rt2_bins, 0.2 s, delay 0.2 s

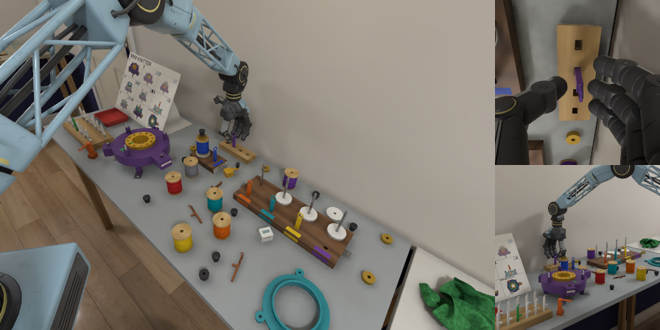R 754 -500 83, 4 -5 -100, 59 -80 7, 24, tips 0 -25 176, 30 26 178, 0 23 178, -30 26 178. Base. Camera -113 -321 645, 75 -22 -63, -22 -97 8

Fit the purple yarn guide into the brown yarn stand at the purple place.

0 128 128 128 128 128 128 215 128 128 128 128 128 128 128 128 128 128 128 128 128 128 128
